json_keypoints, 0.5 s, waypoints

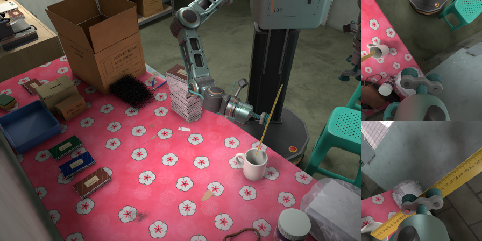R 726 -158 271, 41 90 -11, 45 -10 89, 0. L 644 83 375, 0 0 -100, 0 100 0, 40. Camera 1425 -329 947, -71 -11 -69, -9 99 -7
{"right": {"points": [676.7, -266.8, 284.6, 721.6, -157.3, 262.5, 730.7, -159.2, 280.2]}, "left": {"points": [643.8, 83.1, 494.8, 643.8, 113.2, 374.8, 643.8, 53.2, 374.8]}}

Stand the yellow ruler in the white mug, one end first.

{"right": {"points": [694.7, -232.2, 231.2, 733.3, -132.9, 175.0, 744.4, -130.0, 191.4]}, "left": {"points": [644.3, 83.3, 494.6, 644.2, 113.3, 374.6, 644.3, 53.3, 374.6]}}
